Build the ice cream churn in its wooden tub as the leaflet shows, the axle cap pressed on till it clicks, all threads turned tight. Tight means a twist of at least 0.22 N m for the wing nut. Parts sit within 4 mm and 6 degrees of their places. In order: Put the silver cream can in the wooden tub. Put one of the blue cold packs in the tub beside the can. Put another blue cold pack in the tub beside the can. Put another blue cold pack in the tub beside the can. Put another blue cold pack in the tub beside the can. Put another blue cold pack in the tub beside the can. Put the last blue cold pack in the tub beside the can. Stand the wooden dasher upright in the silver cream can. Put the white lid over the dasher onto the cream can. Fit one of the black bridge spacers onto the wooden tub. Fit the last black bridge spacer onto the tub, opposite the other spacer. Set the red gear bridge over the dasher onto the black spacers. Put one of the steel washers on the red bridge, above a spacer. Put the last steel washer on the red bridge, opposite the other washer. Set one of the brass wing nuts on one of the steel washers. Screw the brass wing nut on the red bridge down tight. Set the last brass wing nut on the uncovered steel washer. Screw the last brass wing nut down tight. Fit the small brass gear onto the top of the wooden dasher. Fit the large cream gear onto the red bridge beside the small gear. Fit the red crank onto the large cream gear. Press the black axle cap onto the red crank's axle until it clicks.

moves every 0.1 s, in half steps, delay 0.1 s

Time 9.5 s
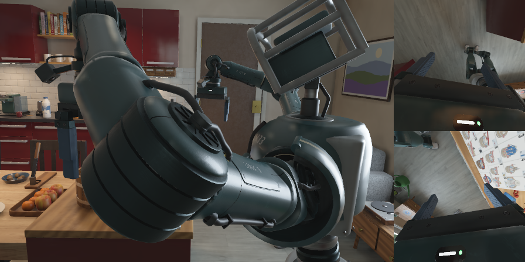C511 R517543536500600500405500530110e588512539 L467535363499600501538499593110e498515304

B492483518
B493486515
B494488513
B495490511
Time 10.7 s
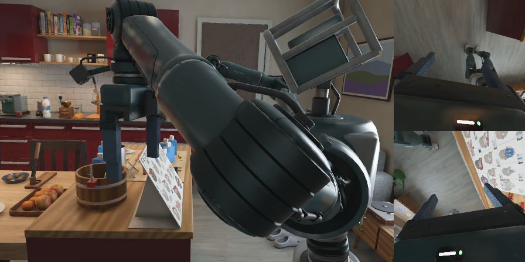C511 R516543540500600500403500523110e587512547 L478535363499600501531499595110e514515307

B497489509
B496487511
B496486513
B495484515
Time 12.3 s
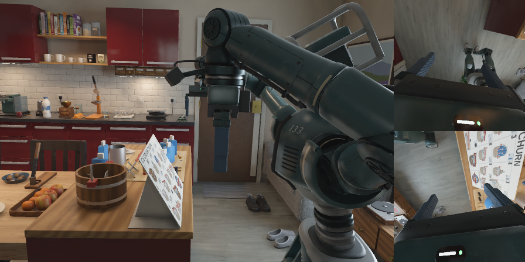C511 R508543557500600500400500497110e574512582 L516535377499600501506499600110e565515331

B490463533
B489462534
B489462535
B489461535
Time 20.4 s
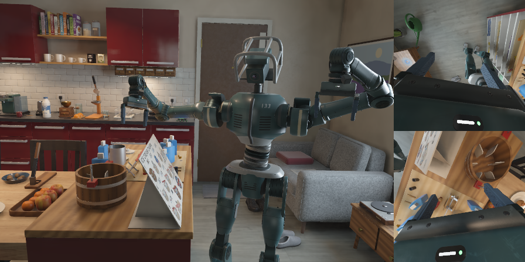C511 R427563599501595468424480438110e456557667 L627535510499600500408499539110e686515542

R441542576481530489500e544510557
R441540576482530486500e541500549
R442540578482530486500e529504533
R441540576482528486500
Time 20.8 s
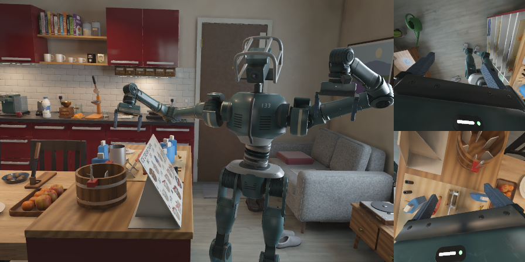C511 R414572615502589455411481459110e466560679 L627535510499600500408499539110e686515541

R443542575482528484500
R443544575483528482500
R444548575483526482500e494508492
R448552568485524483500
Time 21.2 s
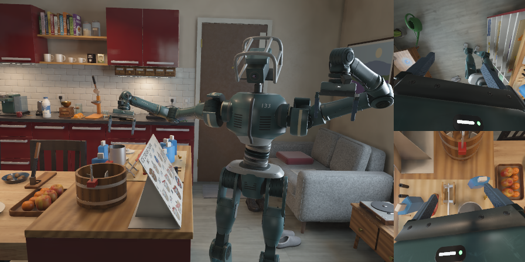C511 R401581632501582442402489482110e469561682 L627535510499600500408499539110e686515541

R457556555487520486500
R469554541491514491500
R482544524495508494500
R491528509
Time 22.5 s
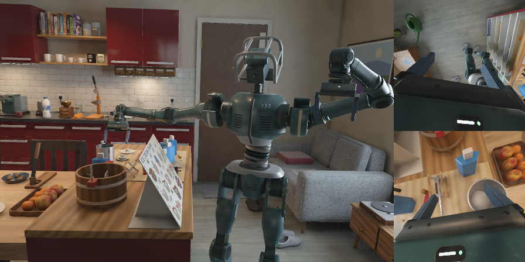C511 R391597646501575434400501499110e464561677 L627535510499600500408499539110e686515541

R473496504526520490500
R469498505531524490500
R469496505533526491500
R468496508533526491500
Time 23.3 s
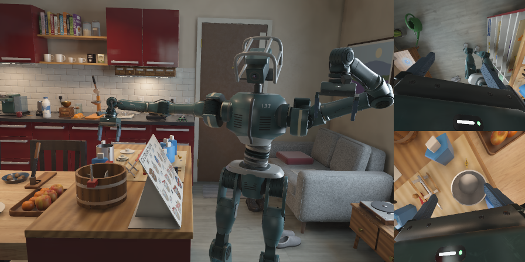C511 R378596649495597475407505537110e455549666 L627535510499600500408499539110e686515541

R480512505520518500500
R489514505512510501500
R496510502
R500504500
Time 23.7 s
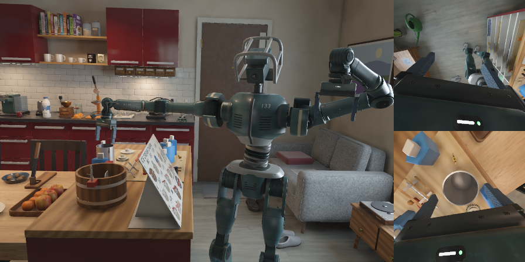C511 R374598650493599488413500549110e453547662 L627535510499600500408499539110e686515541

hold
hold
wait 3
R500514500
R500530500
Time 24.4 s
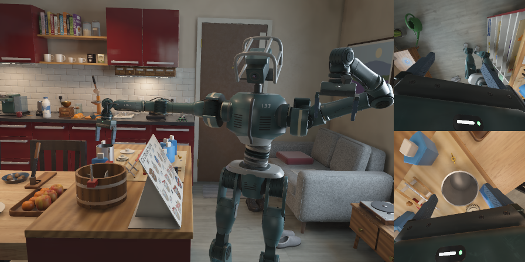C511 R375598650493599488413500549110e453547663 L627535510499600500408499539110e686515541

R498538501
R498538501
R500536500
R501534502
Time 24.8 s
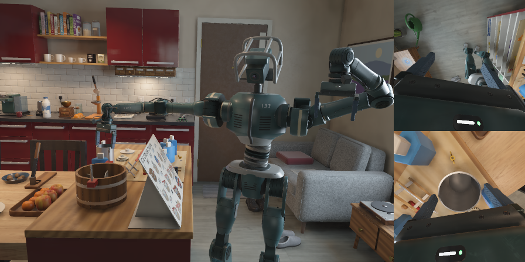C511 R374607650493599488413500549110e453548662 L627535510499600500408499539110e686515541

R501528502
R500518500
R500508500
hold
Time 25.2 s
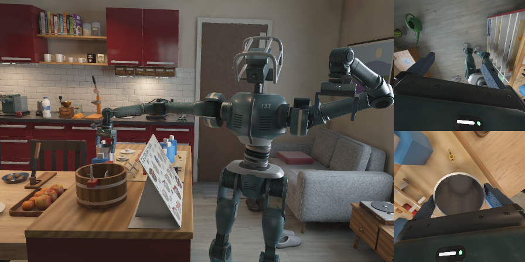C511 R374612650493599488413500549110e452548662 L627535510499600500408499539110e686515541

hold
R500500500500500500474
hold
hold
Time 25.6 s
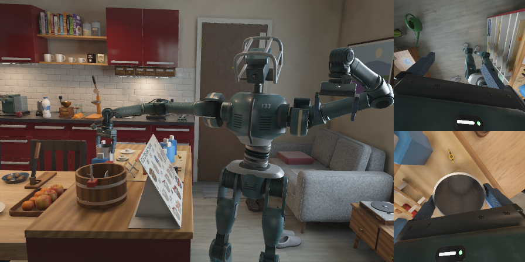C511 R375612650493599488413500549104e452548662 L627535510499600500408499539110e686515541

hold
hold
hold
R499478498
R501452497
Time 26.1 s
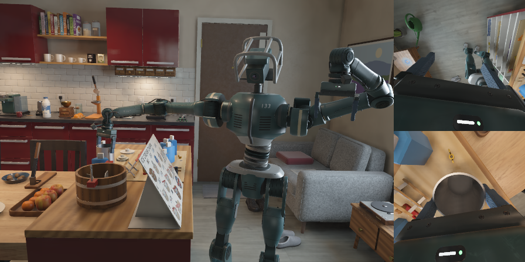C511 R375612650493599488413500549097e453548662 L627535510499600500408499539110e686515541

R503424492
R503404488
R507396477
R510400464
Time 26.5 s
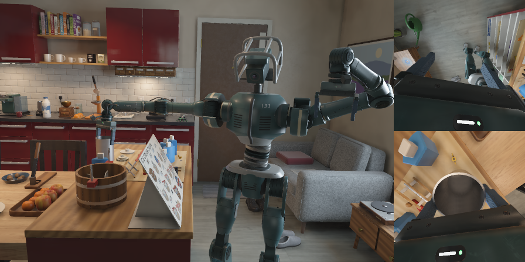C511 R375594648493599488413500549097e453546663 L627535510499600500408499539110e686515541

R513406452
R514412440
R519420427500498500500
R522430419
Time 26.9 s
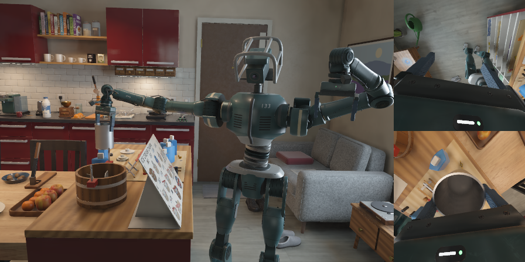C511 R377576640493599488413500549097e451544659 L627535510499600500408499539110e686515541

R524442414
R527452406497498499500
R528462403
R528470401
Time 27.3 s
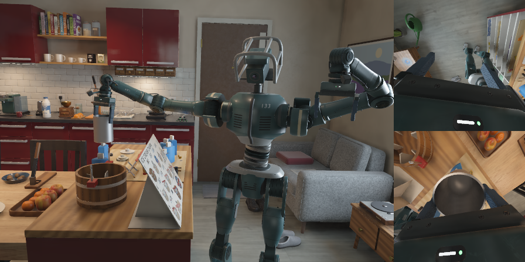C511 R382563621493599488412500548097e449541652 L627535510499600500408499539110e686515541

R528476401
R529482398e493482457
R529488398e496480458
R529490398
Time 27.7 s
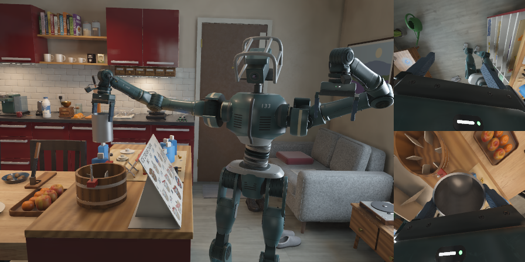C511 R389558596494599488412500548097e447537641 L627535510499600500408499539110e686515541

R529494398500498500500
R530500400
R530508400
R528516401
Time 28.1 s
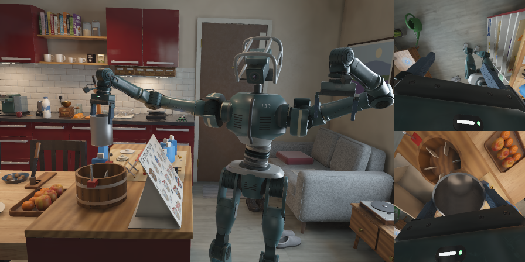C511 R395558577494599489412500547097e446535631 L627535510499600500408499539110e686515541

R528530405498498501500
R525544416
R518556439
R512558464
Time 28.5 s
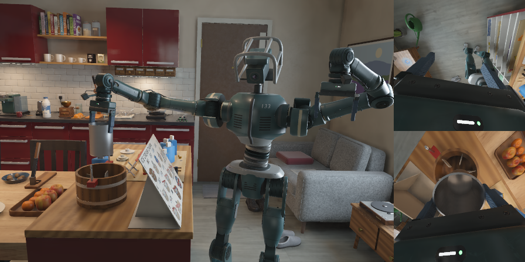C511 R401566554494599488411500546097e446537618 L627535510499600500408499539110e686515541

R506546484
R502528495
R500512500
hold
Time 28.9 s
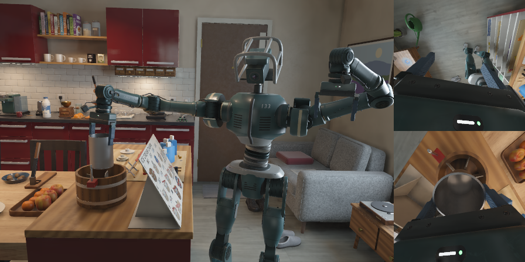C511 R402575551494599488411500546097e446539618 L627535510499600500408499539110e686515541

hold
hold
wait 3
R497520504
R496542506502500499500
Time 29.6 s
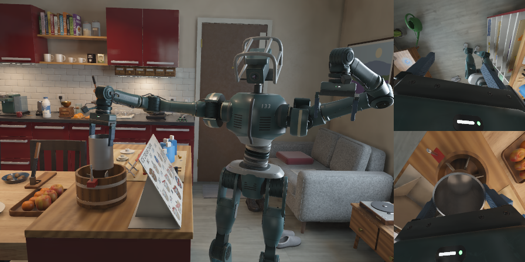C511 R402576551494599488411500546097e446539618 L627535510499600500408499539110e686515541

R496552506
R497550504
R499536503
R500522500
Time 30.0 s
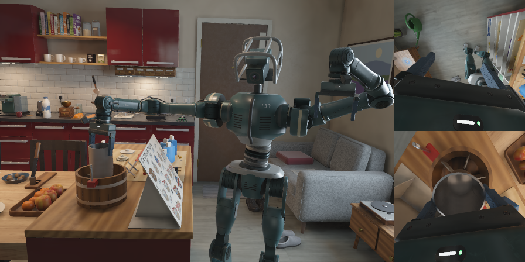C511 R401587552494599489411500546097e446543620 L627535510499600500408499539110e686515541

R500516500
R500520500
R501532502
R500546500
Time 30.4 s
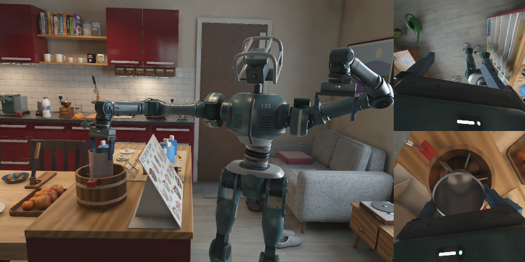C511 R401592552494599489411500546097e446545620 L627535510499600500408499539110e686515541

R500554500
R500554500
R503548501
R503542501
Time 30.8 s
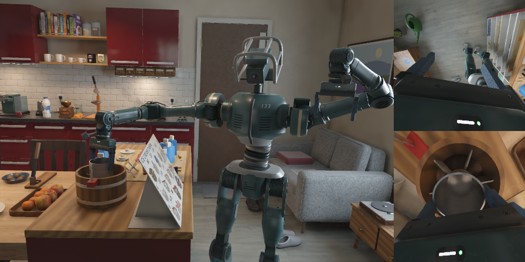C511 R401605552494599489411500546097e446549621 L627535510499600500408499539110e686515541

R500528500
R500514500
hold
R501500502
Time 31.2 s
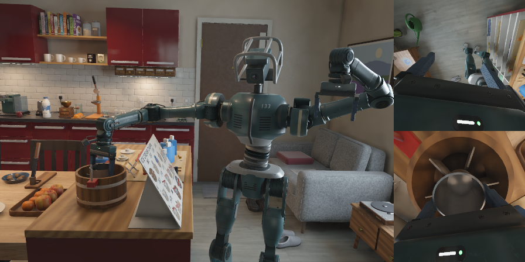C511 R401609552494599489411500546097e446551620 L627535510499600500408499539110e686515541

hold
hold
R500502500500500500510
R500502500500500500508
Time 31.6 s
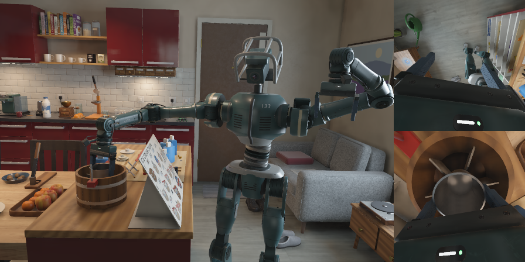C511 R401609552494599489411500546097e446551621 L627535510499600500408499539110e686515541

hold
R500500500
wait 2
R500476500
R500450500
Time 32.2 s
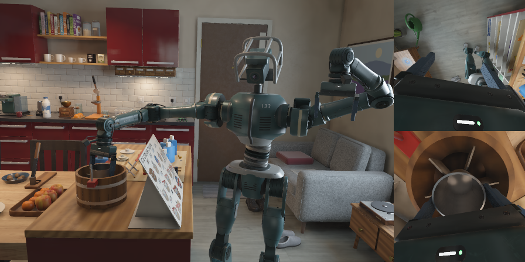C511 R401609552494599489411500546105e446551621 L627535510499600500408499539110e686515541

R499424503
R495408509500498500500
R489408529496492500500
R482418551490486498460
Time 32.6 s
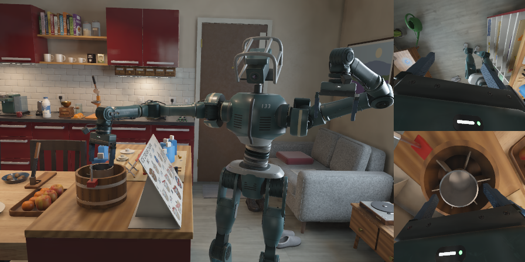C511 R401594553494599488411500546105e445546621 L627535510499600500408499539110e686515541

R476440571486480498460
R471462584484476499460
R468482592483474501460
R469494594481474502466
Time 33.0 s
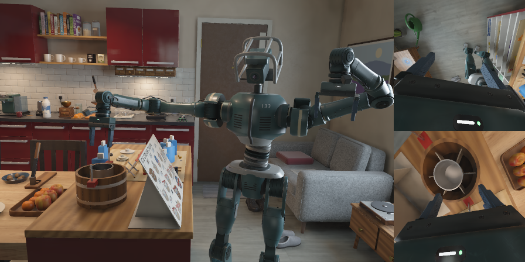C511 R396581567497597478405504532081e445544635 L627535510499600500408499539110e686515541

R467504595481474502500
R467510595481474502500
R467516595482476504500
R469524594480476505500
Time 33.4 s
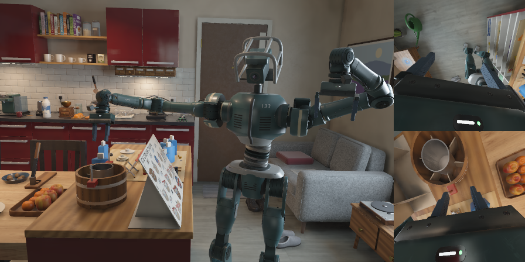C511 R389581588501593463401506512047e448544650 L627535510499600500408499539110e686515541

R469534590481476507500
R473544583483480506500
R479552563489484505500
R486556542493490503500
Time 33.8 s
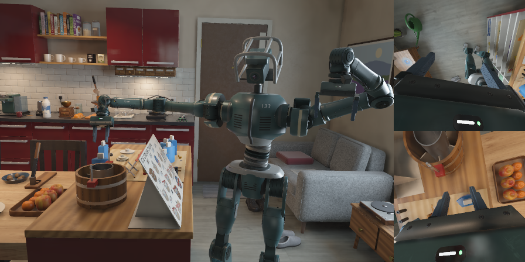C511 R383588607505587451400502495047e451544658 L627535510499600500408499539110e686515541

R494546520496494502500
R498530510
R499514503
R500504500
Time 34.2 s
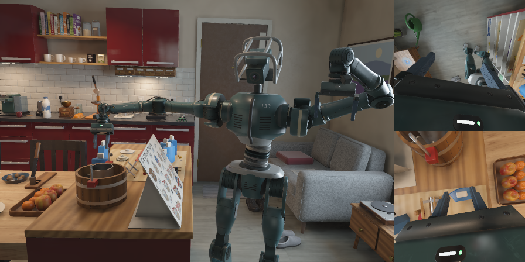C511 R381597613506585448401500489047e451545657 L627535510499600500408499539110e686515541

hold
hold
hold
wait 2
R499516498
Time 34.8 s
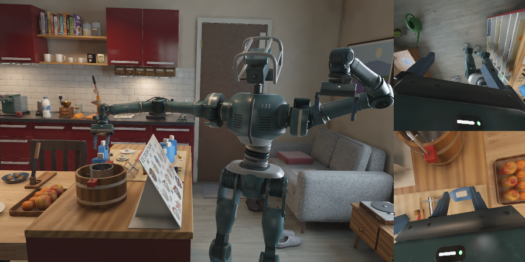C511 R381598613506585448401500489047e451545657 L627535510499600500408499539110e686515541

R497532499498502501500
R497538499
R498536501
R500528500
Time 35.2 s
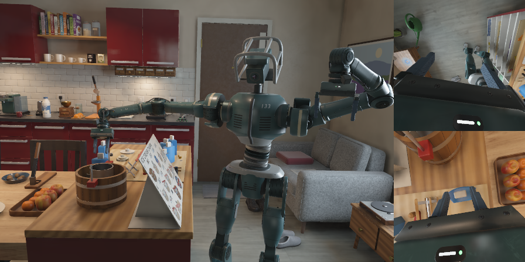C511 R380605613505585447400500490047e450546656 L627535510499600500408499539110e686515541

R500520500
R500510500
hold
hold
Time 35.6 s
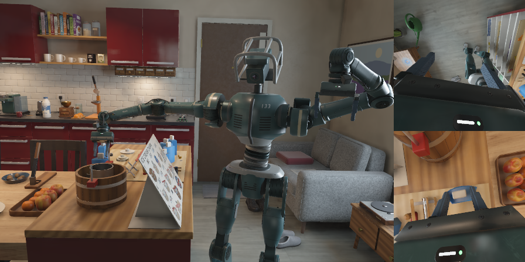C511 R380608613505585447400500490047e450547655 L627535510499600500408499539110e686515541

R500500500500500500468
hold
hold
hold
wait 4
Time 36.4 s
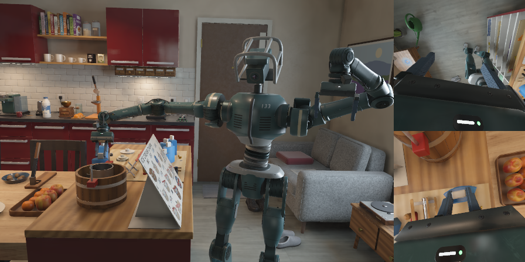C511 R380608613505585447400500490030e450547655 L627535510499600500408499539110e686515541

hold
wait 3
R500478500
R499452498
R502424490500502500500
